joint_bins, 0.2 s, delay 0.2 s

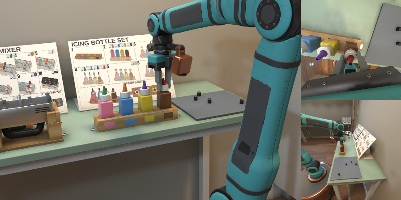R joints 14 -17 119 0 78 166, 461 -97 125, -1 0 -100, 0 -100 0, 34. Camera -494 848 506, 70 -64 -31, -68 -73 -4

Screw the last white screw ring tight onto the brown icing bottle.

128 128 128 128 128 128 103
